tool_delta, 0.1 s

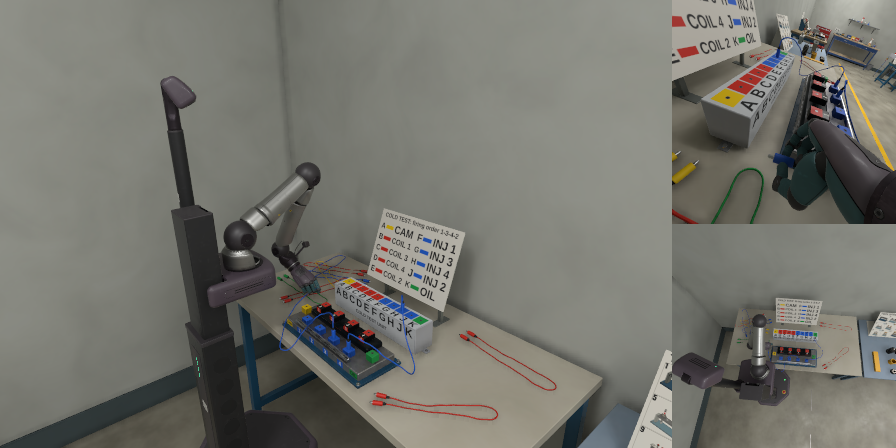R -119 834 1559, 32 93 16, 56 -5 -83, 2, tips 18 34 106, 18 57 108, 6 45 62, -10 43 56, -22 42 51. Base. Camera 903, -1 32 95, 100 4 0

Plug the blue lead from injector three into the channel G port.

R509530489497491479498t500509495i501491496m500500500r500500500l501499501
